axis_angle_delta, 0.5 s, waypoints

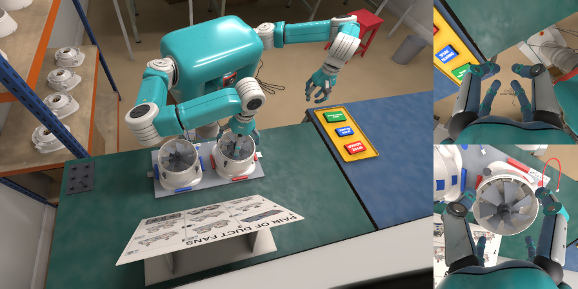R 443 -167 151, 0 1 -100, 69 73 1, 120, tips 0 -67 123, 66 0 124, 0 67 124, -68 0 124. L 452 196 181, 0 -1 -100, -6 -100 1, 31, tips 0 22 123, 22 0 123, 0 -22 123, -22 0 123. Base. Camera 724 -495 764, -41 35 -84, 56 83 6

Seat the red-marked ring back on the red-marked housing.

right position: 0.1 -0.1 -0.1; rotation: 0.00 0.01 -1.00 15.0; gripper: 12.6; thumb: 0.0 -1.9 -0.8; index: 1.9 0.0 -0.8; middle: 0.0 1.9 -0.8; ring: -1.8 0.0 -0.8
left position: 0.1 -0.1 -0.1; rotation: -0.45 -0.04 0.89 0.5; gripper: 3.1; thumb: 0.0 0.0 -0.1; index: 0.1 0.0 0.0; middle: 0.0 0.0 -0.1; ring: 0.0 0.0 0.0
base: 0.0 0.0 0.0
